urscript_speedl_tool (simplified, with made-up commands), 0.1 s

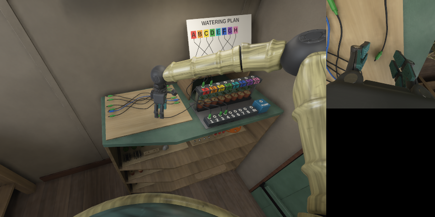R -14 583 577, 0 100 0, -20 0 -98, 64. Base. Camera 1520, 0 70 72, 100 0 0

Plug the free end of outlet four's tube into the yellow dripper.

speedl(in_tool([-0.007, 0.020, 0.021, -0.02, 0.10, 0.37]), a=5)
rq_move(141)
set_base([0.000, 0.000, 0.00])
